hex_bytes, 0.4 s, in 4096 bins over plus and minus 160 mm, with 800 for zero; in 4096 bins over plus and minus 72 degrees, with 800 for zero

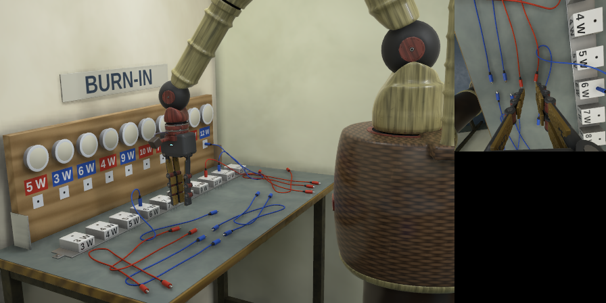R -134 432 1374, 4 100 -3, -77 5 64, 26. Base. Camera 1309, -1 22 98, 100 3 0

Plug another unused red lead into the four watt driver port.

8C969C9FD7B87AD7A6CDC800800800
